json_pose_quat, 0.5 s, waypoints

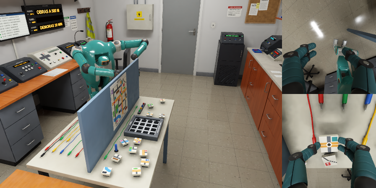R 539 -49 50, -1 -1 -100, -73 -69 1, 44, tips 0 -31 145, 12 30 146, -12 30 146. L 311 282 107, -2 0 -100, 10 -99 -1, 68, tips 0 43 146, 12 -42 147, -12 -42 147. Base. Camera 2119 -856 910, -75 51 -43, 57 82 -1
{"right": {"position": [0.539, -0.049, 0.050], "rotation": [0.006, 0.919, -0.395, -0.001], "gripper": 0.044, "thumb": [0.000, -0.031, 0.145], "index": [0.012, 0.030, 0.146], "middle": [-0.012, 0.030, 0.146]}, "left": {"position": [0.311, 0.282, 0.107], "rotation": [0.002, -0.999, -0.051, 0.011], "gripper": 0.068, "thumb": [0.000, 0.043, 0.146], "index": [0.012, -0.042, 0.147], "middle": [-0.012, -0.042, 0.147]}, "base": [0.000, 0.000, 0.000]}

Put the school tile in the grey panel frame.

{"right": {"position": [0.463, -0.127, 0.090], "rotation": [0.007, 0.959, -0.282, -0.002], "gripper": 0.029, "thumb": [0.000, -0.017, 0.142], "index": [0.012, 0.019, 0.144], "middle": [-0.012, 0.020, 0.144]}, "left": {"position": [0.378, 0.232, 0.094], "rotation": [-0.010, -0.880, -0.474, 0.032], "thumb": [0.000, 0.044, 0.146]}}
